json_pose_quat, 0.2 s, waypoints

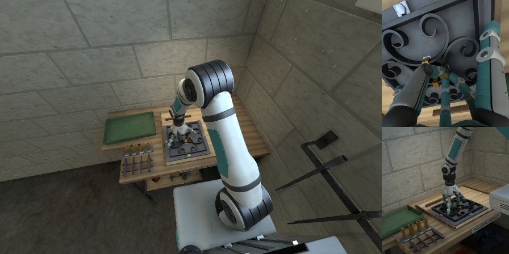R 533 150 59, 0 0 -100, 94 35 0, 13, tips 0 -13 146, 103 -33 138, 8 12 146, -8 12 147, -102 -33 138. Base. Camera 15 174 854, 59 -11 -80, -18 -98 0
{"arm": {"position": [0.533, 0.150, 0.059], "rotation": [0.001, 0.572, 0.820, -0.001], "gripper": 0.013, "thumb": [0.000, -0.013, 0.146], "index": [0.103, -0.033, 0.138], "middle": [0.008, 0.012, 0.146], "ring": [-0.008, 0.012, 0.147], "little": [-0.102, -0.033, 0.138]}, "base": [0.000, 0.000, 0.000]}

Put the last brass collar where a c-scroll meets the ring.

{"arm": {"position": [0.533, 0.150, 0.058], "gripper": 0.012, "thumb": [0.000, -0.014, 0.146], "index": [0.105, -0.034, 0.137], "little": [-0.102, -0.034, 0.138]}}
